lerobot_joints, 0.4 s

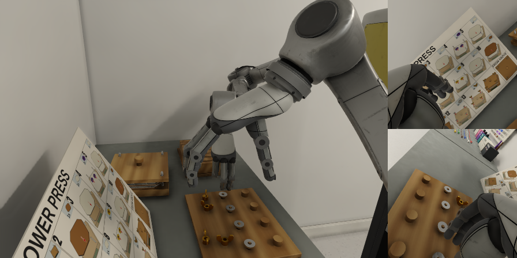R joints 47 51 -69 128 60 -51 0, 472 -58 71, 0 0 -100, 12 99 0, 28, tips 15 28 134, 26 72 136, 7 73 136, -11 43 72. L joints 35 43 -26 144 37 -115 62, 520 218 257, 0 0 -100, -100 0 0, 104, tips 9 10 133, 25 -112 135, 6 -113 135, -11 -113 131. Torso joints 737. Base. Camera 599 571 454, -5 -94 -33, -100 5 2
{"right_j1.pos": 47.4, "right_j2.pos": 51.4, "right_j3.pos": -69.3, "right_j4.pos": 127.8, "right_j5.pos": 60.5, "right_j6.pos": -51.2, "right_j7.pos": -0.2, "right_grip.pos": 27, "right_thumb_x.pos": 14.9, "right_thumb_y.pos": 28.2, "right_thumb_z.pos": 134.4, "right_index_x.pos": 25.5, "right_index_y.pos": 72.5, "right_index_z.pos": 136.0, "right_middle_x.pos": 6.9, "right_middle_y.pos": 72.8, "right_middle_z.pos": 135.6, "right_ring_x.pos": -10.6, "right_ring_y.pos": 43.4, "right_ring_z.pos": 71.6, "left_j1.pos": 34.7, "left_j2.pos": 43.3, "left_j3.pos": -25.8, "left_j4.pos": 144.4, "left_j5.pos": 37.4, "left_j6.pos": -115.5, "left_j7.pos": 62.1, "left_grip.pos": 100, "left_thumb_x.pos": 8.8, "left_thumb_y.pos": 10.0, "left_thumb_z.pos": 133.1, "left_index_x.pos": 24.9, "left_index_y.pos": -112.4, "left_index_z.pos": 134.9, "left_middle_x.pos": 6.5, "left_middle_y.pos": -112.6, "left_middle_z.pos": 135.3, "left_ring_x.pos": -11.3, "left_ring_y.pos": -113.2, "left_ring_z.pos": 131.3, "t1.pos": 737.5, "forward.pos": 0.0, "left.pos": 0.0, "turn_left.pos": 0.0}

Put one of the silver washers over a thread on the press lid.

{"right_j1.pos": 46.2, "right_j2.pos": 50.9, "right_j3.pos": -70.1, "right_j4.pos": 125.8, "right_j5.pos": 59.9, "right_j6.pos": -49.9, "right_j7.pos": -1.8, "right_grip.pos": 27, "right_thumb_x.pos": 15.0, "right_thumb_y.pos": 28.2, "right_thumb_z.pos": 134.4, "right_index_x.pos": 25.5, "right_index_y.pos": 72.4, "right_index_z.pos": 136.0, "right_middle_x.pos": 7.1, "right_middle_y.pos": 73.0, "right_middle_z.pos": 135.3, "right_ring_x.pos": -10.6, "right_ring_y.pos": 43.4, "right_ring_z.pos": 71.7, "left_j1.pos": 34.7, "left_j2.pos": 43.3, "left_j3.pos": -25.8, "left_j4.pos": 144.4, "left_j5.pos": 37.4, "left_j6.pos": -115.5, "left_j7.pos": 62.1, "left_grip.pos": 100, "left_thumb_x.pos": 8.8, "left_thumb_y.pos": 10.0, "left_thumb_z.pos": 133.1, "left_index_x.pos": 24.9, "left_index_y.pos": -112.4, "left_index_z.pos": 134.9, "left_middle_x.pos": 6.5, "left_middle_y.pos": -112.6, "left_middle_z.pos": 135.3, "left_ring_x.pos": -11.3, "left_ring_y.pos": -113.2, "left_ring_z.pos": 131.3, "t1.pos": 737.4, "forward.pos": 0.0, "left.pos": 0.0, "turn_left.pos": 0.0}
